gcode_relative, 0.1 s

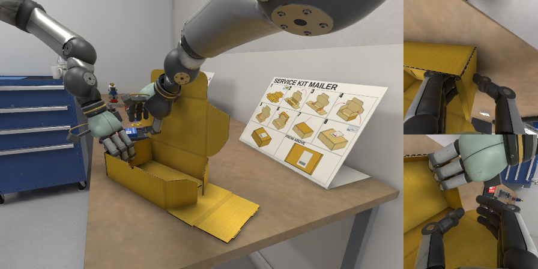R 501 38 145, 4 74 -67, 4 67 74, 22, tips 0 -21 144, 23 19 146, 0 19 145, -23 19 145. L 444 67 38, 26 -24 -93, 6 97 -24, 7, tips 0 11 141, 23 -15 146, 0 -14 145, -23 -12 144. Base. Camera 148 -485 310, 73 62 -31, 65 -76 3

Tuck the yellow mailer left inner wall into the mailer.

T1 G91 G1 X2.5 Y11.8 Z-0.5 A2.9 B-0.2 C-0.7 S28.1
T2 G91 G1 X0.0 Y0.0 Z0.0 A0.0 B0.0 C0.0 S0.0
